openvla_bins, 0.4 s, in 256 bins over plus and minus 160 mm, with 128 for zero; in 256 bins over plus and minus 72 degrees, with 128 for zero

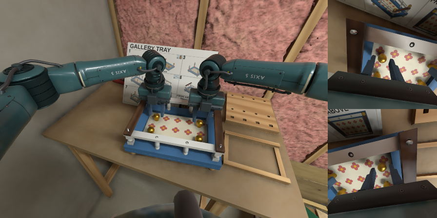R 140 39 546, 0 75 66, 98 14 -16, 38. L -30 14 574, 1 75 66, 98 14 -17, 38. Base. Head 7 41. Camera 482, 0 -75 -66

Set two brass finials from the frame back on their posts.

128 140 139 128 128 128 88 129 140 138 128 128 128 88 128 128 128 128 128
